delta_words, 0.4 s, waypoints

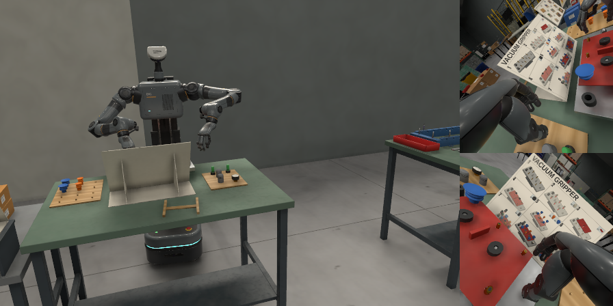R -563 564 1790, 1 100 -1, 47 -1 -88, 61, tips 16 8 124, 27 85 125, 6 85 124, -13 41 66. L -158 509 1810, 0 100 -1, 46 1 89, 38, tips 17 -20 124, 26 -74 125, 6 -74 125, -13 -41 66. Base. Camera 692, -1 29 96, 100 4 0

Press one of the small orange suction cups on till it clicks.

R left 143 down 28 near 22 cw 5 open 1t500500500i500500500m500500500r500500499 L right 0 close 1t500500500i500500500m500500500r500500500 B500500500
